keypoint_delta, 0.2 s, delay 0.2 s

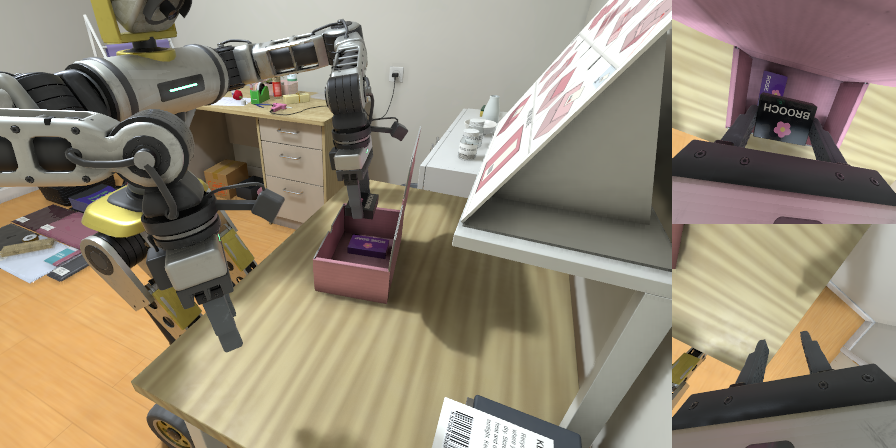R -129 312 292, 16 98 -7, 37 -13 -92, 45. L 47 335 630, 15 99 -1, -25 3 -97, 69. Base. Camera 473, -1 52 85, 100 1 0

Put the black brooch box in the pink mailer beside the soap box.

R500500500 L494531448505498498505502489 B500500500
